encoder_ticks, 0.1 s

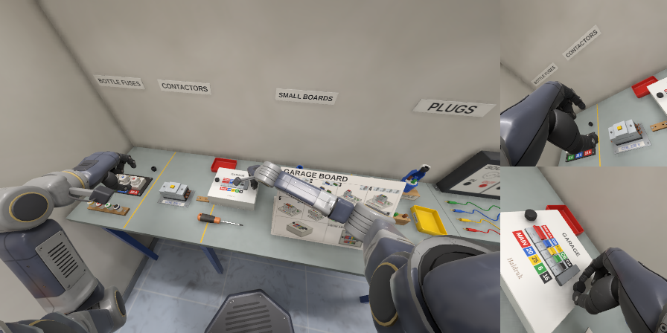R joints 35 48 -84 85 21 -62 47, 565 -93 98, 3 0 -100, 99 13 3, 9, tips 15 29 124, 16 63 125, 6 43 74, -10 40 66, -21 39 60. L joints 50 31 -24 126 39 -94 -6, 467 284 346, 38 -6 -92, -91 14 -39, 32, tips 15 -15 124, 15 -78 126, 7 -44 74, -10 -40 66, -22 -39 59. Torso joints 684. Base. Camera 112 -11 724, 66 -10 -74, -15 -99 0
2443,2599,1093,3011,2284,1342,2579,9,15,29,124,16,63,125,6,43,74,-10,40,66,-21,39,60,2622,2405,1780,3486,2495,980,1976,32,15,-15,124,15,-78,126,7,-44,74,-10,-40,66,-22,-39,59,684,0,0,2048

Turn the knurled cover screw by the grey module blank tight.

2389,2582,1121,3002,2199,1249,2728,0,16,50,118,18,46,119,6,44,71,-10,40,63,-21,39,57,2622,2405,1780,3486,2495,981,1976,31,15,-15,124,15,-78,126,7,-44,74,-10,-40,66,-21,-39,59,684,0,0,2048
